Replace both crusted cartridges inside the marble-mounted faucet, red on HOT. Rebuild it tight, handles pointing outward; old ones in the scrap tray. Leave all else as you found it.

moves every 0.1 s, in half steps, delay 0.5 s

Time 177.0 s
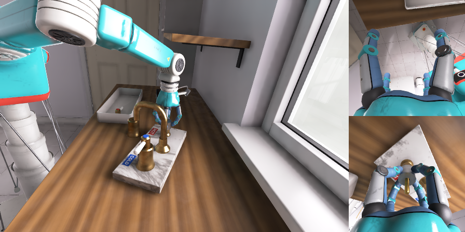C526 R500572391500600500481500402029t500479622i521500623m500522623r479500623e454493341 L395517506500600500567501425126t500573623i573500623m500427623r427500623e334476542

Rt500507497i487500495m500487495r511500495
Rt500499500i501500500m500501500r499500500
R499496496t500498500i502500500m500502500r499500500
Rt500498500i503500500m500503500r498500500
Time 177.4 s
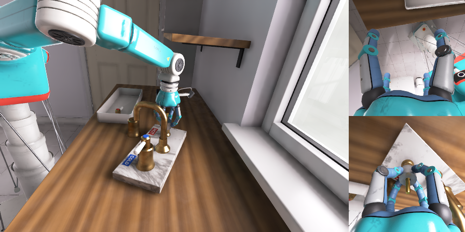C526 R500572391500600500459500409028t500481622i522500623m500522623r480500622e453493341 L395517506500600500567501425126t500573623i573500623m500427623r427500623e334476542

Rt500497500i504500500m500504500r498500500
Rt500488500i511500500m500511500r487500500
Rt500487500m500509500r486500500
Rt500492500i507500500r490500500
Rr496500500
hold
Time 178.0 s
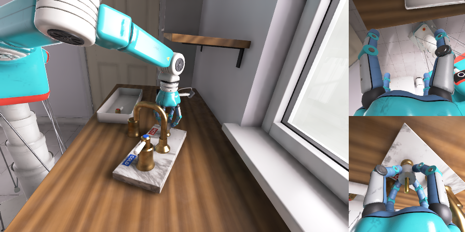C526 R500572391500600500459500409035t500477623i525500623m500525623r477500623e453493341 L394517506500600500567501425126t500573623i573500623m500427623r427500623e334476542

hold
R500496500t500496501i504500500m500505500r496500500
R500484500
R497468500t500497500m500504500r497500500
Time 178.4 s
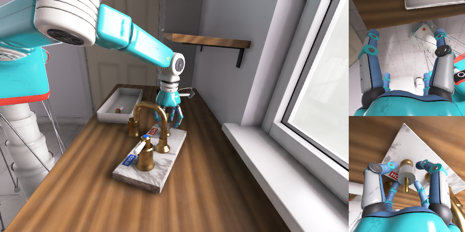C526 R501572391500600500458500409055t500465623i534500623m500533623r465500623e453493341 L394517506500600500567501425126t500573623i573500623m500427623r427500623e334476542

R497454500
R499446498
R499444498
R496444501
R482444504500492500500
R468448505500480500500
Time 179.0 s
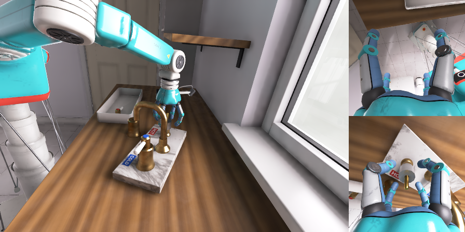C526 R501569391500600500458500409063t500462624i538500623m500538623r462500623e453492340 L395517506500600500567501425126t500573623i573500623m500427623r427500623e334476542

R453468509500472500500
R446488509498468501500
R445500511498466501500
R445504511500466500500
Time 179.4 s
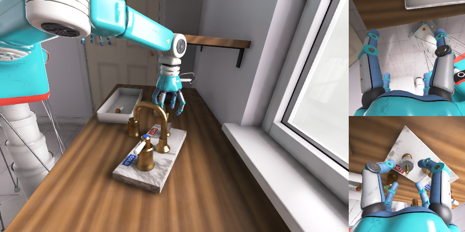C526 R500557391500600500459500409064t500462623i538500623m500539623r462500623e451489338 L394517506500600500567501425126t500573623i573500623m500427623r427500623e334476542

R443506512500466500500
R443506512500466500500
R443512512501466502500
R446522509501468502500
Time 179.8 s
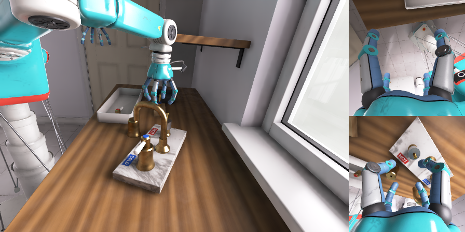C526 R491551393500600500477500403064t500462623i538500623m500539623r462500623e448487335 L394517506500600500567501425126t500573623i573500623m500427623r427500623e334476542

R455544508500474500500
R467562506500482500500
R482558504500490500500
R494540499500496500500
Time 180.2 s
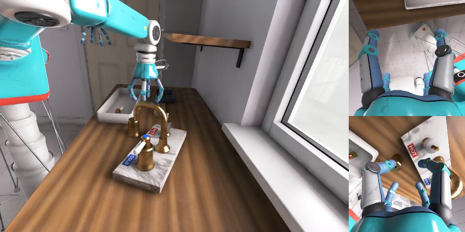C526 R479552395501600500503500400064t500462623i538500623m500539623r462500623e445486332 L394517506500600500567501425126t500573623i573500623m500427623r427500623e334476542

R497520500
hold
hold
hold
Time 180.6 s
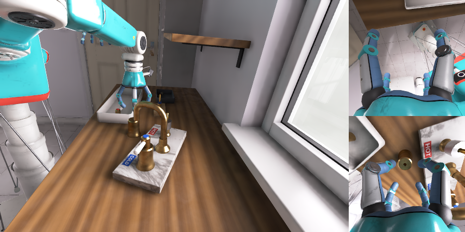C526 R469562397500600500523500403064t500462623i538500623m500539623r462500623e445487331 L394517506500600500567501425126t500573623i573500623m500427623r427500623e334476542

hold
hold
R499500498e501494504
hold
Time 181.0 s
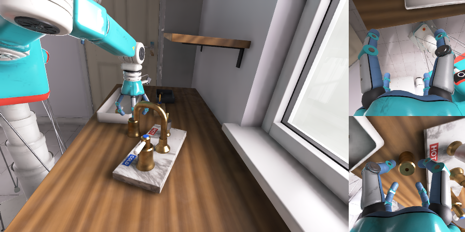C526 R468568398500600500525500403064t500462623i538500623m500539623r462500623e447489332 L394517506500600500567501425126t500573623i573500623m500427623r427500623e334476542

hold
R499498498
hold
R499500498
R499516498
R499534498
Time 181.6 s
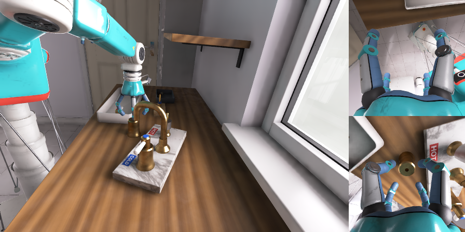C526 R468568398500600500525500403064t500462623i538500623m500539623r462500623e447488333 L394517506500600500567501425126t500573623i573500623m500427623r427500623e334476542

R500542497
R500538500t500504500i495500500m500495500r504500500
R500522500t500505500r505500500
R499506498t500505500i494500500m500495500r505500500
Rt500505500i494500500m500495500r505500500
Rt500505500i494500500m500494500r505500500
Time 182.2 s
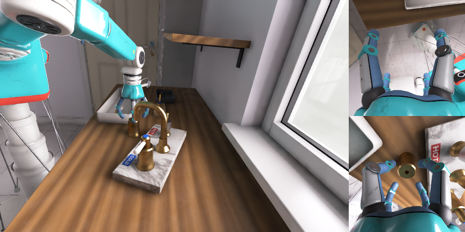C526 R468572397500600500525500403064t500462623i538500623m500539623r462500623e448489334 L394517506500600500567501425126t500573623i573500623m500427623r427500623e334476542

Rt500505500i494500500r505500500
Rt500505500i494500500m500494500r505500500
Rt500505500i494500500m500494500r505500500
Rt500499500i497500500m500494500r505500500
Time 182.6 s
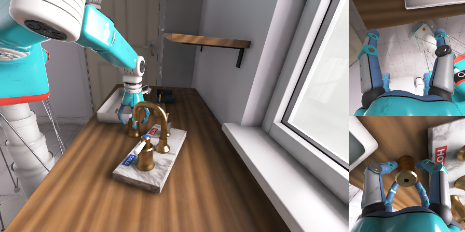C526 R468578397500600500525500403055t500466623i534500624m500535623r465500623e449491335 L394517506500600500567501425126t500573623i573500623m500427623r427500623e334476542

Rt500503499i494500498m500495499r505500499
Rt500510496i485500493m500486494r514500494
Rt500517493i477500489m500479490r522500490
Rm500479490
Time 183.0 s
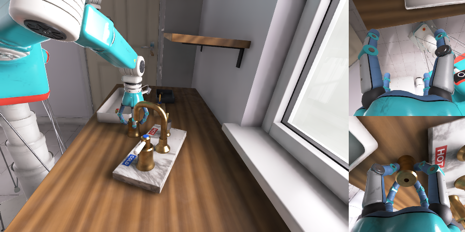C526 R468578397500600500525500403044t500472623i527500624m500529623r471500623e449491335 L394517506500600500567501425126t500573623i573500623m500427623r427500623e334476542

R497486500i477500489m500479490r522500490
R497468500t500517493i475500488m500476489r524500489
R506448498
R519430495
R537422491500502500500
R553424489500504500500
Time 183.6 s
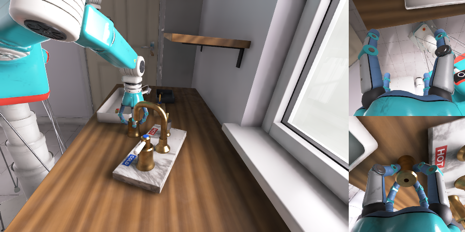C526 R468578397500600500525500403039t500473623i525500623m500525623r473500623e449491335 L395517506500600500567501425126t500573623i573500623m500427623r427500623e334476542

R563430486500506500500
R567434485500506500500
R569436484500504500500
R572438484500504500500
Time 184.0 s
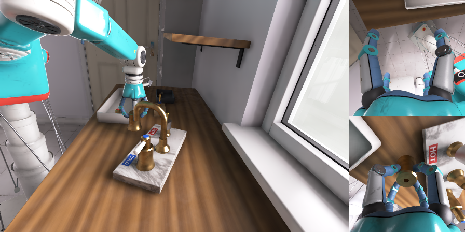C526 R470568397500600500525500403038t500474623i525500623m500525623r473500623e447488333 L394517506500600500567501425126t500573623i573500623m500427623r427500623e334476542

R567456485500506500500
R558486487
R540514489499502498500
R516534495499502498500
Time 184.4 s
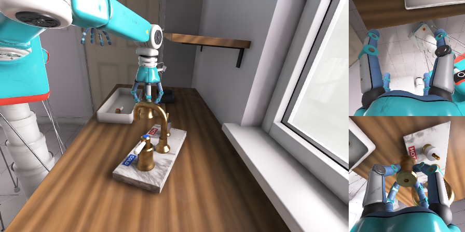C526 R484553394500600500521500402038t500474623i525500623m500525623r473500623e446486333 L395517506500600500567501425126t500573623i573500623m500427623r427500623e334476542

R502542499
R497544500
R499544498e504502505
R499544498
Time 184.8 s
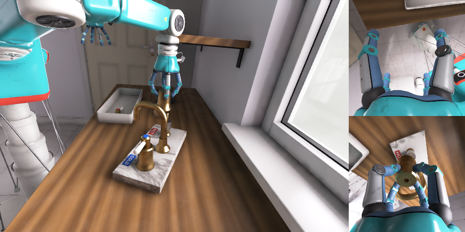C526 R499545391500600500518500402038t500474623i525500623m500525623r473500623e449487337 L395517506500600500567501425126t500573623i573500623m500427623r427500623e334476542

R497536500
R498532497i475499488r524499488
R499524498i476499488r524499488
R499518498i476499488r524499489
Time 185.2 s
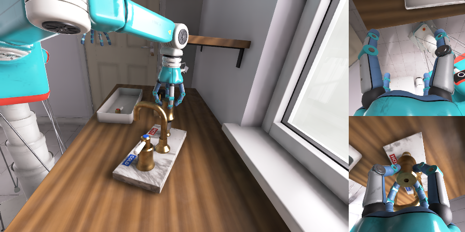C526 R501555391500600500517500401038t500474623i525500623m500525623r473500623e451489339 L394517506500600500567501425126t500573623i573500623m500427623r427500623e334476542

R498510501i475499488m500476488r524499489
Ri475499488r524499489
Ri475499488r524499489
R499496498i475499488r524499489
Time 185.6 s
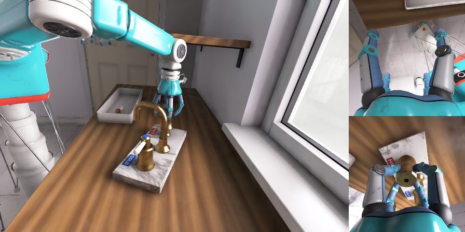C526 R501563391500600500517500401038t500474623i525500623m500525623r473500623e452490340 L395517506500600500567501425126t500573623i573500623m500427623r427500623e334476542

Ri475498488r524498489
R499500498i475498488r524498489
R499510498i475498488r524498489
R499516498i475498488r524498489
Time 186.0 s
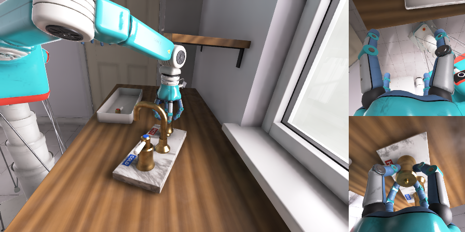C526 R501567391500600500517500401038t500474623i525500623m500525623r473500623e453491340 L395517506500600500567501425126t500573623i573500623m500427623r427500623e334476542

R499518498i475498488r524498489
R499514498t500509497i487499495m500487495r513499495
Rt500499500i499500500m500499500r501500500
Rt500498500i501500500m500501500r499500500
Rt500497500i502500500m500502500r498500500
Rt500497500i503500500m500503500r497500500
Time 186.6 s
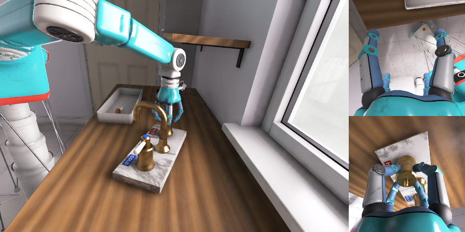C526 R501569391500600500517500401038t500474623i525500623m500525623r473500623e453492341 L395517506500600500567501425126t500573623i573500623m500427623r427500623e334476542

R497498500t500493500i510500500m500509500r492500500
Rt500492500i512500500m500511500r490500500
Rt500493500i509500500r492500500
Rr496500500
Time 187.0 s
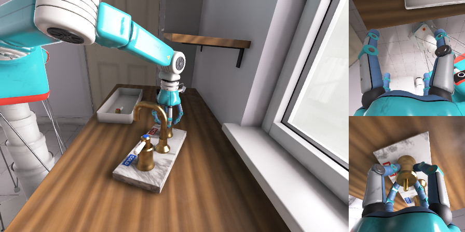C526 R501571391500600500517500401042t500471623i527500623m500527623r471500623e453492341 L394517506500600500567501425126t500573623i573500623m500427623r427500623e334476542

hold
hold
hold
R499474498
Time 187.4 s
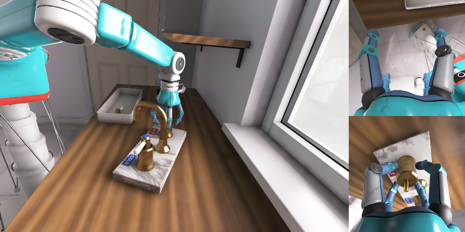C526 R501571391500600500517500401055t500465623i534500624m500534623r465500623e453492341 L394517506500600500567501425126t500573623i573500623m500427623r427500623e334476542

R499450498
R497432500
R497426500500498500500t500504500i495500500m500496500r504500500
R487432503500488500500t500505500m500495500r505500500
R472446507500478500500i494500500m500495500r505500500
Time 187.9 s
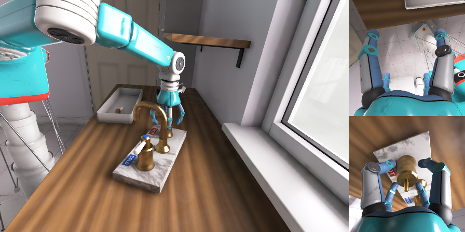C526 R501571391500600500517500401064t500462623i539500623m500539623r462500623e453492341 L394517506500600500567501425126t500573623i573500623m500427623r427500623e334476542

R462472510500470500500t500505500i495500500m500495500r505500500
R457498511500466500500t500503500i495500499m500496499r504500499
R455508510500464500500t500508498i487500496m500487497r512500497
R455510510500464500500t500503500i495500499m500495499r505500499
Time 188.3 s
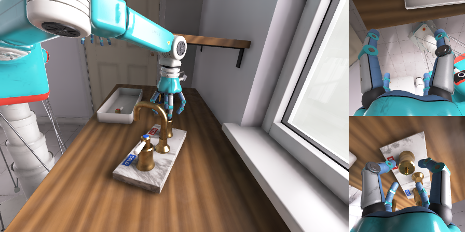C526 R500557391500600500519500402061t500463623i537500624m500537623r463500623e451488338 L394517506500600500567501425126t500573623i573500623m500427623r427500623e334476542

R456512512500464500500t500508498i489500497m500489497r511500497
R458512515500464503500t500497501i506500502m500505502r495500502
R462512520500464503500
R463512524500464500500m500507502r493500502
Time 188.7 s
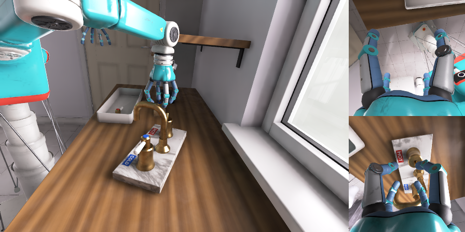C526 R492552393501600500541500409050t500469623i531500623m500532623r469500623e448487335 L394517506500600500567501425126t500573623i573500623m500427623r427500623e334476542

R464510529500464500500
R465510530500464500500
R467512529500464500500
R465512530500464500500
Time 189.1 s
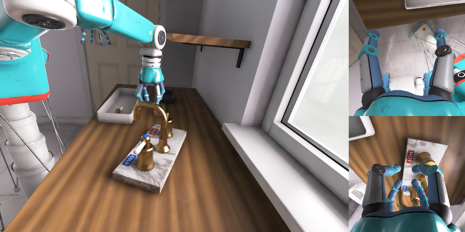C526 R484555395500600500562500422036t500474622i523500621m500524621r476500621e447487334 L394517506500600500567501425126t500573623i573500623m500427623r427500623e334476542

R466510532500464500500e513498520
R466510532500464500500
R466510532500464500500
R467512529501464502500
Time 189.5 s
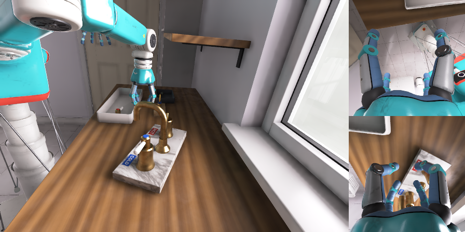C526 R475559402500600500584500445048t500469623i530500623m500531623r470500623e449488337 L394517506500600500567501425126t500573623i573500623m500427623r427500623e334476542

R467512529501464502500
R465510530500464500500
R466510532500464500500
R465512530500464500500
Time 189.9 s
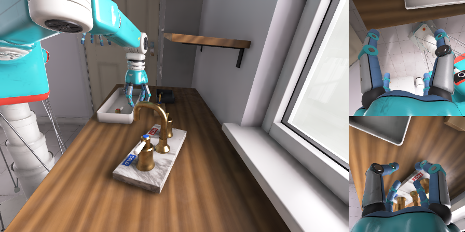C526 R468561409500600499594499467048t500469623i531500623m500531623r470500623e452488340 L394517506500600500567501425126t500573623i573500623m500427623r427500623e334476542

R465512530500464500500
R465510530500464500500
R465510530500464500500
R466512532502464499500
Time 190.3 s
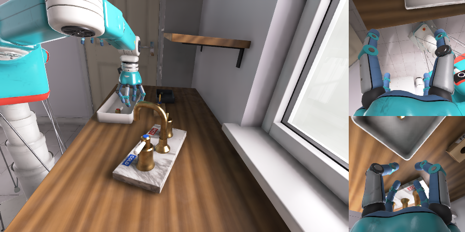C526 R461564415500600500600500495048t500469623i531500623m500531623r470500623e455490346 L394517506500600500567501425126t500573623i573500623m500427623r427500623e334476542

R466512532500464500500e514504537
R467510529500464500500
R467512529500466500500
R470516526501468502500
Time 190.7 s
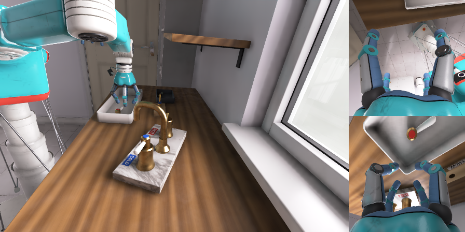C526 R454567422500600499597500523048t500469623i531500623m500531623r470500623e459492353 L394517506500600500567501425126t500573623i573500623m500427623r427500623e334476542

R478522520501476502500
R486522511500486500500
R492514503
R497502500500498500500
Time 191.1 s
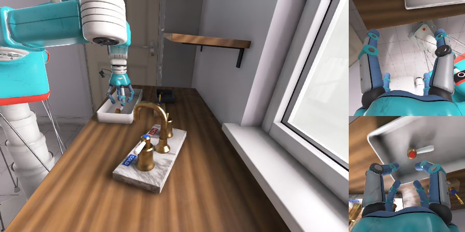C526 R446570429500600500587500549048t500469623i531500623m500531623r470500623e462494362 L394517506500600500567501425126t500573623i573500623m500427623r427500623e334476542

hold
R500496500
R500500500
R499518498
